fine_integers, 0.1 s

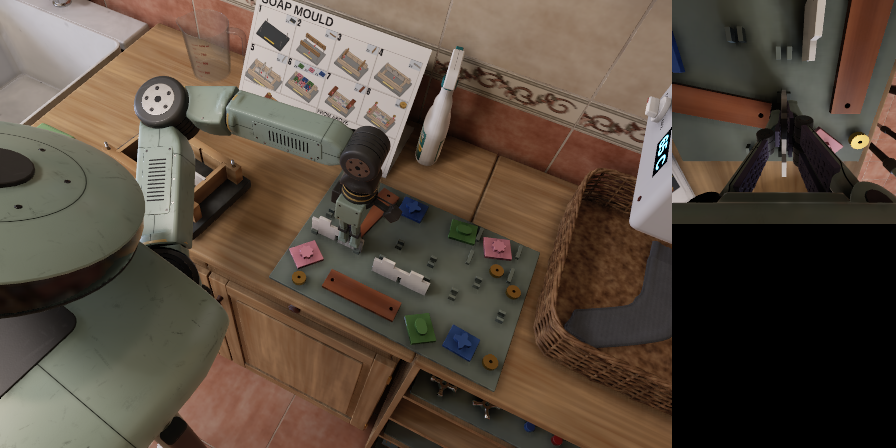R 589 -129 53, 0 0 -100, -99 -12 0, 5. Base. Camera 71 -371 911, 50 27 -82, 56 -82 7
58861,-12863,5339,-23463,20882,-1,521,0,0,0

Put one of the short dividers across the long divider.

58860,-12863,6239,-23458,20889,-3,4,0,1,0
